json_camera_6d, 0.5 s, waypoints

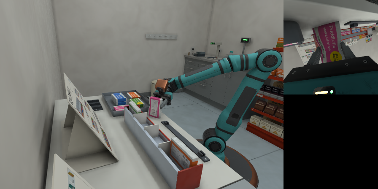R 83 63 1002, -50 55 -67, 85 20 -48, 63. Base. Camera 455, 3 -94 -33
{"arm": {"position": [0.083, 0.063, 1.002], "rotation": [0.134, 0.809, 0.572, 0.855, 0.198, -0.480], "gripper": 0.063}, "base": [0.000, 0.000, 0.000]}

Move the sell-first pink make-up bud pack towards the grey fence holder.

{"arm": {"position": [0.082, 0.062, 1.001], "rotation": [0.140, 0.805, 0.576, 0.855, 0.195, -0.480], "gripper": 0.070}, "base": [0.000, 0.001, 0.000]}
